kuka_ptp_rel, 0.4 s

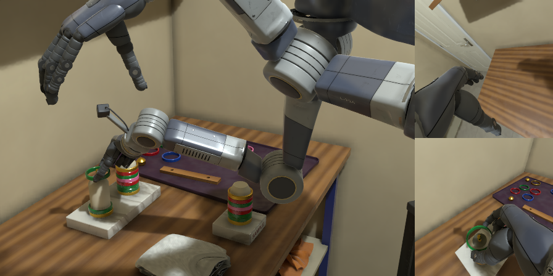R joints 46 16 -23 93 -30 -71 99, 486 -512 149, 59 -17 -79, -28 -96 0, 37, tips 15 10 125, 15 79 126, 6 45 66, -10 42 58, -21 41 53. L joints -65 95 44 75 -77 -98 -5, 514 -39 507, 0 0 -100, -100 0 0, 96, tips 15 12 123, 21 -106 124, 4 -106 125, -13 -107 122, -28 -104 102. Torso joints 709. Base. Camera 571 643 721, -27 -88 -40, -95 30 -1

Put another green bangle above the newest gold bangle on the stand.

R: PTP_REL {A1 -0.39, A2 -2.08, A3 0.38, A4 -6.86, A5 -2.88, A6 7.40, A7 4.96}
R: GRIP(21.9)
L: PTP_REL {A1 0.11, A2 0.00, A3 0.08, A4 -0.29, A5 0.05, A6 0.09, A7 0.16}
